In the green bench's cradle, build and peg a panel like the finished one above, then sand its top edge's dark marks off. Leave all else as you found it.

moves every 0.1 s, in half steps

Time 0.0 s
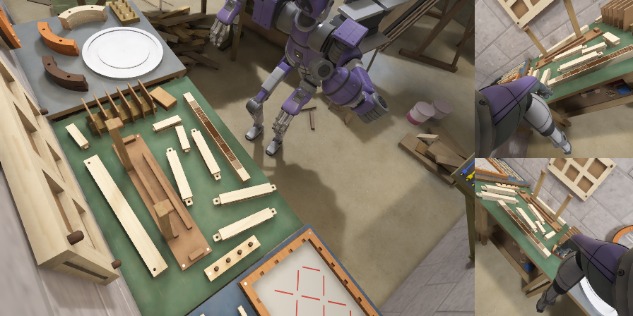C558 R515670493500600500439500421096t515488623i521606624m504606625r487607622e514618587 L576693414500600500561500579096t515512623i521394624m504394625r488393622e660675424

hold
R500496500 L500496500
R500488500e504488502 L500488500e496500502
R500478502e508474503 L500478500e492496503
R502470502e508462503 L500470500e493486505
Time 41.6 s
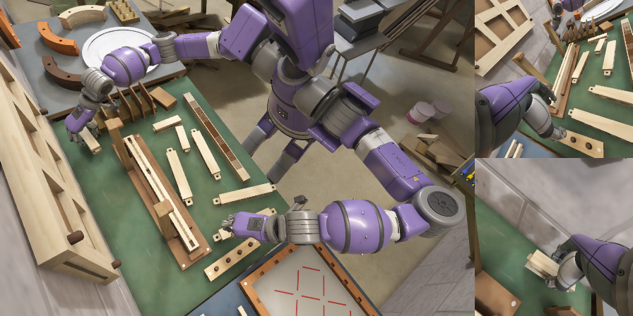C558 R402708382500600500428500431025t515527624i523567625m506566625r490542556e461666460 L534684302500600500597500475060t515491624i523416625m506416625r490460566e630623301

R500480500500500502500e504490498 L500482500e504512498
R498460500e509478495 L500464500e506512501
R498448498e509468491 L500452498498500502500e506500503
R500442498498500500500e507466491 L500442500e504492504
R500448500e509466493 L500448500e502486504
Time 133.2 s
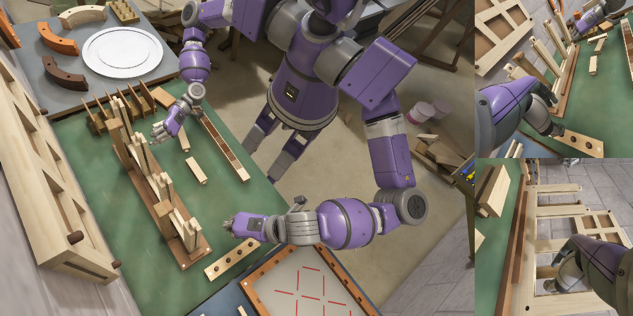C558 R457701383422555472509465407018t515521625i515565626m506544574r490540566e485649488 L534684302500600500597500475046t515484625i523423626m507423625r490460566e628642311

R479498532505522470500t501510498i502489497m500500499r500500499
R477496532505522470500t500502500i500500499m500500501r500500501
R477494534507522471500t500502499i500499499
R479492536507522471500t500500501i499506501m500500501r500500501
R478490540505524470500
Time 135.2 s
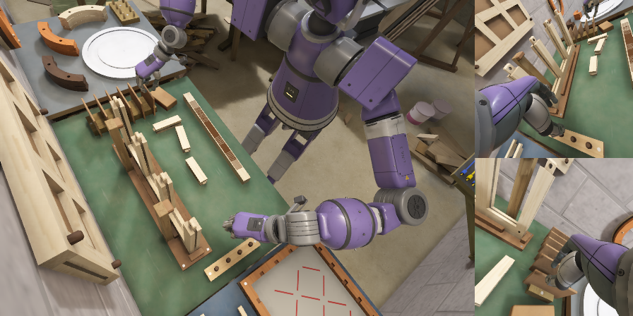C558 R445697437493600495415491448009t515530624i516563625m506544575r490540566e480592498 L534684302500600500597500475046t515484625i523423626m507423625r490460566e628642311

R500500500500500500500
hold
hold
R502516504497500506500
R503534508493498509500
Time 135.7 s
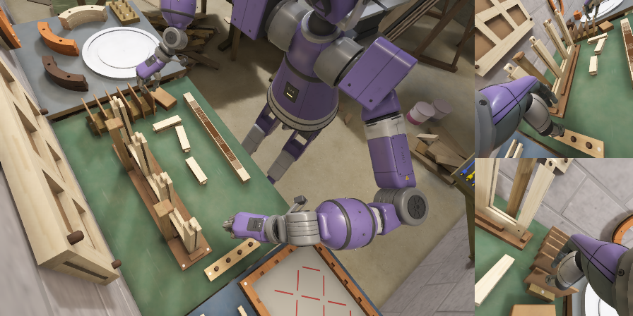C558 R445699437490599494416488448009t515530624i516563625m506544575r490540566e480594498 L534684302500600500597500475046t515484625i523423626m507423625r490460566e628642311

R499538506493498507500
R498534502
R498520498
hold
R500500500
Rt500502500i500499500
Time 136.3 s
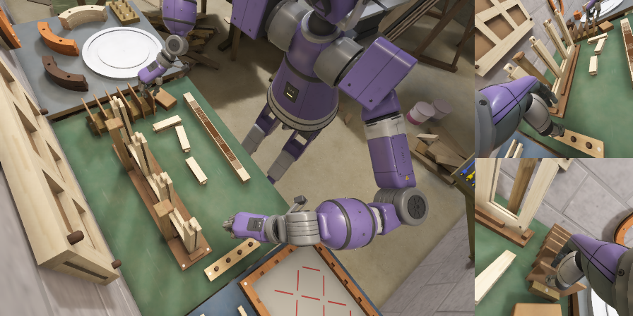C558 R445705437488599491416485447009t515530624i516563625m506544575r490540566e479601499 L534684302500600500597500475046t515484625i523423626m507423625r490460566e628642311

Rt500504500i500497500
hold
Rt499504500i500497500
Rt499503500i500496500
Rt499503500
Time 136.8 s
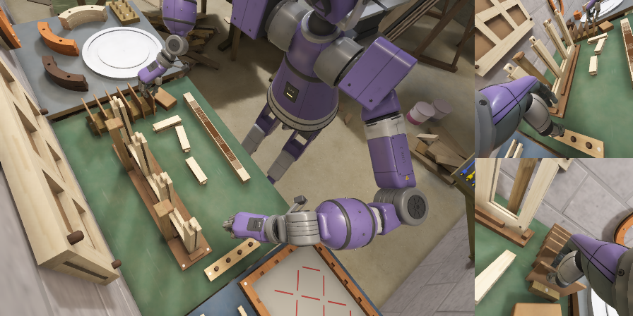C558 R445705437488599491416485447001t515535624i516559625m506544575r490540566e479601499 L534684302500600500597500475046t515484625i523423626m507423625r490460566e628642311

Rt500503500i500496500
Rt500504500i500496500
Rt500504500i500496500
Rt500499500i500498500
Rt501507497i501492497m500500498r500500499
Rt502516494i503484493m500500497r500500497
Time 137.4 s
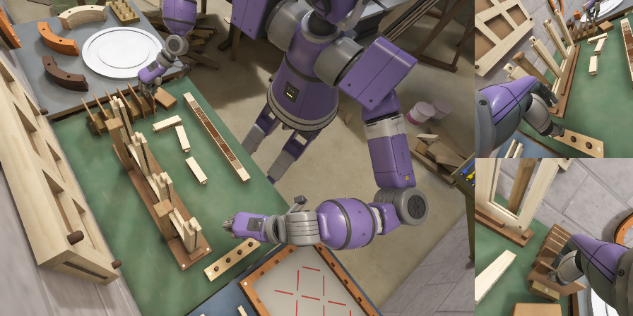C558 R445705437488599491416485447000t515538624i516554625m506544573r490540565e479601499 L534684302500600500597500475046t515484625i523423626m507423625r490460566e628642311

Rt503522491i504479490m500500497
Rm500500497r500500497
Rt503521491m500500497r500500497
Rm500500497
Rm500500497r500500497
R500496500
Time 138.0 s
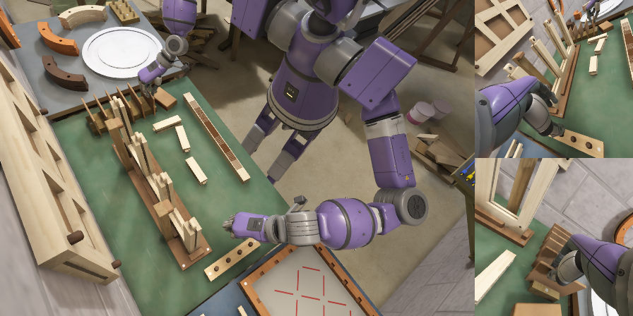C558 R445705437488599491416485447000t515539624i517554625m506544568r490540560e479601499 L534684302500600500597500475046t515484625i523423626m507423625r490460566e628642311

R500474500m500500497r500501497
R500452496502500500500
R505448472508504499500m500500497r500501497
R511454445516508496500
R515462421523510492500m500501497r500501498
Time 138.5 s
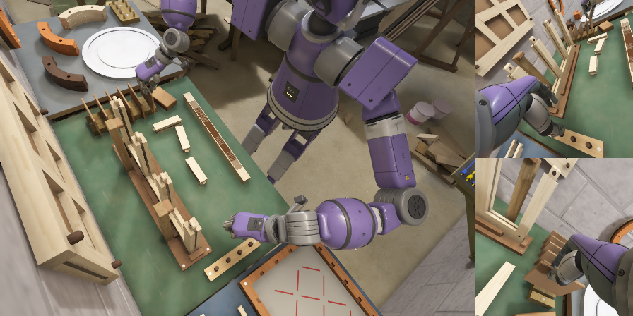C558 R446693430489599500414491450000t515539624i517554625m506544564r490542557e479595497 L534684302500600500597500475046t515484625i523423626m507423625r490460566e628642311

R519462405529510489500
R523460406529508487500
R520450414524506484500e483672446
R515436423518500482500e477624422
R511422431510496479500
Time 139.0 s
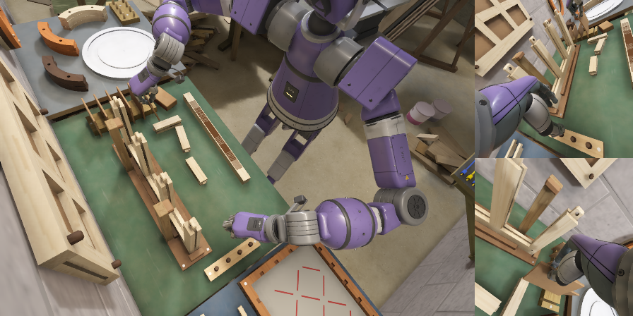C558 R452679407505598520412514454000t515539624i517554625m506545563r490542556e474631487 L534684302500600500597500475046t515484625i523423626m507423625r490460566e628642311

R505410448502492478500
R501406466494490479500
R494400477486488481500
R492398479482488482500
R490400477479490488500
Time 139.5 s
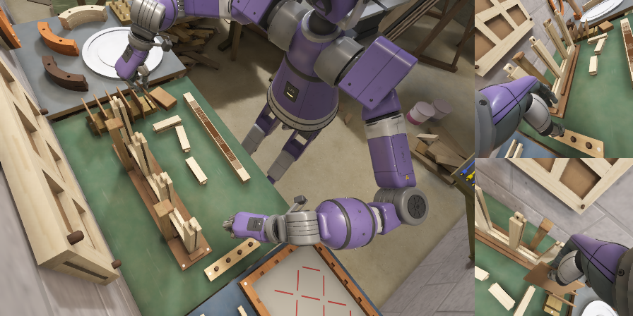C558 R452653398520597512421523444000t515539624i517554625m506545563r490542556e468631475 L534684302500600500597500475046t515484625i523423626m507423625r490460566e628642311

R491402469480492494500e480474474
R492410455482494502500e476472460
R494420439485500511500e473472445
R495434425488506519500e474472431
R498450417492508525500e479468428
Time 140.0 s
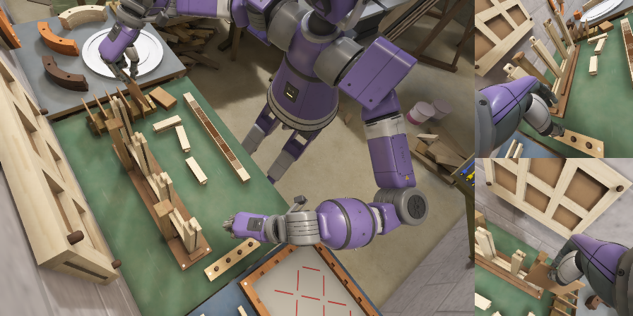C558 R450631382511599498420508440000t515539624i517554625m506545563r490542556e462624462 L534684302500600500597500475046t515484625i523423626m507423625r490460566e628642311

R499468422494510526500e484476430
R500486438496510522500
R501502452498508518500
R500512462499506514500
R500512478
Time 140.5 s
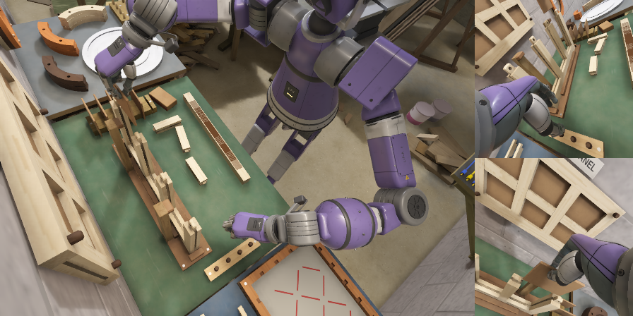C558 R449630367494600496416493446000t515539624i517554625m506545563r490542556e459622447 L534684302500600500597500475046t515484625i523423626m507423625r490460566e628642311

hold
hold
hold
hold
R500512500504506504500
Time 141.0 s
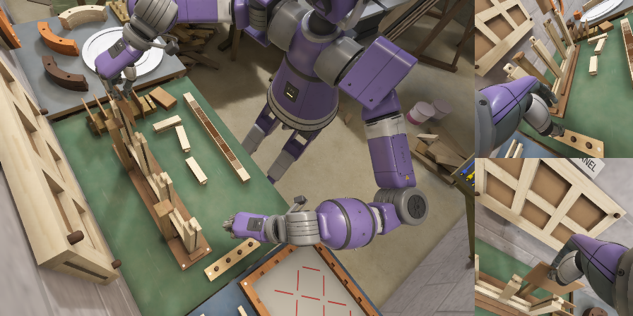C558 R449630367494600496416493447000t515539624i517554625m506545563r490542556e459622446 L534684302500600500597500475046t515484625i523423626m507423625r490460566e628642311

R500524500505510509500
R502528500503508506500
R502524500
R500524502
R500522500
